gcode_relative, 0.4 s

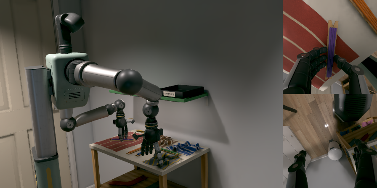R 348 -368 148, 0 0 -100, 0 100 0, 126, tips 0 -75 145, 23 74 147, 0 74 147, -23 74 147. L 408 241 54, 0 0 -100, -57 -82 0, 16, tips 0 18 144, 23 -16 146, 0 -16 146, -23 -16 146. Base. Camera -218 -1583 701, 39 90 -18, 91 -41 -6

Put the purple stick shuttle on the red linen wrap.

T2 G91 G1 X-3.6 Y25.8 Z-1.0 A-0.1 B0.1 C-13.4 S1.3
